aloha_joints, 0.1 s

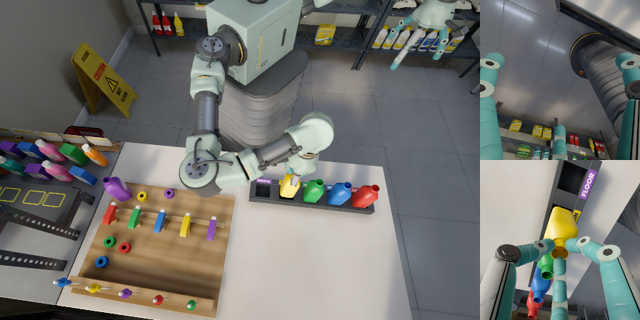R joints 81 51 -74 120 -135 126 89, 423 -242 194, 0 0 -100, -41 91 0, 19, tips 0 -17 146, 14 8 146, -16 9 146. L joints 126 39 -98 98 -104 125 -74, 451 199 416, 0 0 -100, 0 -100 0, 142, tips 0 82 147, 71 -41 147, -71 -41 147. Torso joints 457. Base. Camera 526 -591 879, -34 34 -88, 72 69 -1
[2.204, 0.674, -1.714, 1.709, -1.818, 2.188, -1.291, 1.00, 0.000, 0.082, 0.147, 0.071, -0.041, 0.147, -0.071, -0.041, 0.147, 1.411, 0.893, -1.284, 2.098, -2.354, 2.199, 1.558, 0.13, 0.000, -0.017, 0.146, 0.014, 0.008, 0.146, -0.016, 0.009, 0.146, 0.457, 0.000, 0.000, 0.000]

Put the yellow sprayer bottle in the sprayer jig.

[2.204, 0.673, -1.714, 1.708, -1.818, 2.188, -1.291, 1.00, 0.000, 0.082, 0.147, 0.071, -0.041, 0.147, -0.071, -0.041, 0.147, 1.387, 0.896, -1.286, 2.108, -2.371, 2.174, 1.565, 0.03, 0.000, -0.009, 0.143, 0.004, 0.002, 0.141, -0.004, 0.003, 0.140, 0.457, 0.000, 0.000, 0.000]
